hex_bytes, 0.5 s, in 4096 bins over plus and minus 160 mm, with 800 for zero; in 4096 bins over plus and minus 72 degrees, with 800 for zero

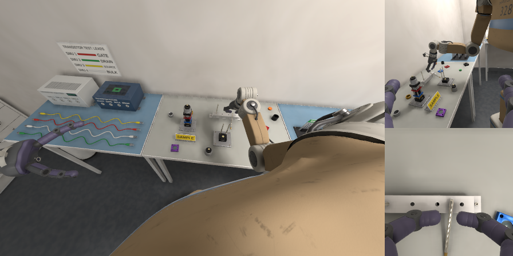R 250 584 532, 6 92 40, 99 0 -15, 18, tips 0 -18 130, 0 17 130. L -317 313 160, 96 7 29, 28 12 -95, 126, tips 0 75 146, 0 -74 147. Base. Camera 646, 0 81 58, 100 0 0

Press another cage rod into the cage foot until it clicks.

85083A8E47E77FC842DC38008008008008008008028047FF800800800000800800800800800800800800800
